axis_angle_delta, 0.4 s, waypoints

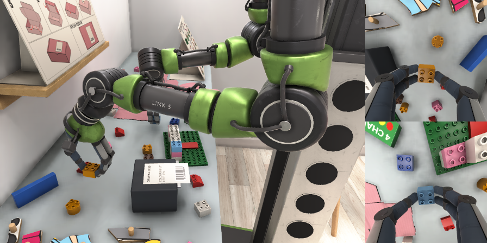R 349 -198 800, 0 0 -100, -11 99 0, 28, tips 0 -23 145, 12 22 147, -12 22 147. L 412 154 841, 0 0 -100, 100 -2 0, 28, tips 0 23 145, 12 -22 146, -12 -22 146. Base. Camera 103 622 1281, 15 -85 -50, -98 -20 3

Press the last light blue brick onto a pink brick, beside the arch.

right position: -2.3 9.7 5.2; rotation: -0.01 0.00 1.00 30.3; gripper: 1.3; thumb: 0.0 0.3 -0.1; index: 0.0 -0.2 -0.1; middle: 0.0 -0.2 -0.1
left position: -4.0 -2.3 3.2; rotation: 0.02 -0.01 -1.00 4.3; gripper: 1.3; thumb: 0.0 -0.7 -0.2; index: 0.0 0.5 -0.1; middle: 0.0 0.5 -0.1
